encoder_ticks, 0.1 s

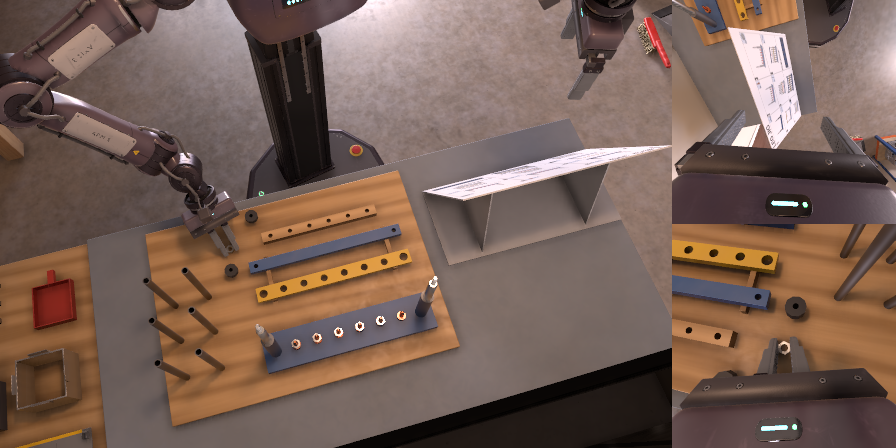R joints 42 79 -122 112 29 -28 -103, 306 -338 28, 58 5 -82, 7 -100 -1, 16. L joints 156 39 -147 102 -76 43 -167, 464 298 475, 0 0 -100, -86 50 0, 110. Torso joints 862. Base. Camera 831 -284 1216, -36 15 -92, 45 89 -3
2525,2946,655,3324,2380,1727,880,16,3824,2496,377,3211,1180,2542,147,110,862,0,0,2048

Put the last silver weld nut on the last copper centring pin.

2529,2961,658,3340,2373,1728,875,0,3824,2496,377,3211,1180,2542,147,110,862,0,0,2048
